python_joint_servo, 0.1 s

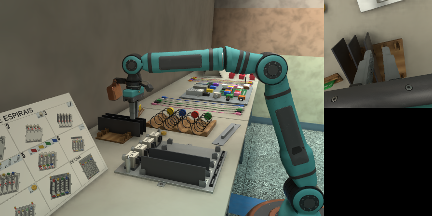R joints -3 17 78 0 85 16, 825 35 966, -1 1 -100, 23 97 0, 17. Base. Camera 543 1214 1348, 13 -95 -27, -99 -14 2
arm.servo_j([-0.045, 0.289, 1.368, 0.006, 1.489, 0.280])
arm.gripper.move(0.017)
base.move(0.000, 0.000, 0.000)

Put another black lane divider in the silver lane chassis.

arm.servo_j([-0.029, 0.306, 1.356, 0.002, 1.481, 0.264])
